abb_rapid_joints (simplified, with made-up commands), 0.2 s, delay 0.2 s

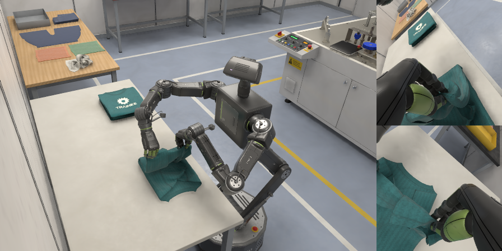R joints 98 20 -92 69 -64 70 137, 535 -16 176, 1 -12 -99, 0 99 -12, 0, tips 15 36 125, 21 51 126, 1 50 126, -12 47 122, -28 49 109. L joints 62 28 -50 120 86 -81 -9, 352 -10 177, 0 -11 -99, -1 99 -11, 0, tips 13 -38 124, 22 -52 126, 3 -52 126, -13 -47 122, -27 -49 109. Torso joints 369. Base. Camera 984 1186 1274, -38 -72 -58, -89 46 2
T_ROB_R: MoveAbsJ [97.6,19.5,-91.9,69.5,-63.7,70.2,136.7], v10, fine, tool0;
T_ROB_R: g_MoveTo 0.0;
T_ROB_R: Set_thumb [14.9,36.4,124.6];
T_ROB_R: Set_index [21.4,51.1,125.9];
T_ROB_R: Set_middle [1.5,50.3,125.5];
T_ROB_R: Set_ring [-12.5,47.2,122.0];
T_ROB_R: Set_little [-28.0,49.3,109.0];
T_ROB_L: MoveAbsJ [62.0,28.1,-50.0,119.9,85.6,-80.8,-8.6], v10, fine, tool0;
T_ROB_L: g_MoveTo 0.0;
T_ROB_L: Set_thumb [12.8,-38.1,124.2];
T_ROB_L: Set_index [21.6,-51.9,126.1];
T_ROB_L: Set_middle [3.1,-52.5,125.7];
T_ROB_L: Set_ring [-12.9,-46.9,122.1];
T_ROB_L: Set_little [-27.1,-48.6,109.3];
Set_torso [368.5];
Set_base [0.0,0.0,0.0];

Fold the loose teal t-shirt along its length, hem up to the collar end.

T_ROB_R: MoveAbsJ [97.6,19.5,-92.0,69.5,-63.7,70.2,136.7], v10, fine, tool0;
T_ROB_R: Set_thumb [20.8,78.9,100.6];
T_ROB_R: Set_index [18.1,26.0,113.0];
T_ROB_R: Set_middle [5.4,38.0,118.9];
T_ROB_R: Set_ring [-12.4,46.9,121.8];
T_ROB_R: Set_little [-27.8,49.8,109.0];
T_ROB_L: g_MoveTo 0.4;
T_ROB_L: Set_thumb [20.6,-78.8,100.2];
T_ROB_L: Set_index [18.7,-28.1,113.6];
T_ROB_L: Set_middle [5.1,-39.9,119.6];
T_ROB_L: Set_ring [-12.8,-46.5,121.9];
T_ROB_L: Set_little [-27.1,-48.5,109.3];
Set_base [0.0,-0.1,0.0];
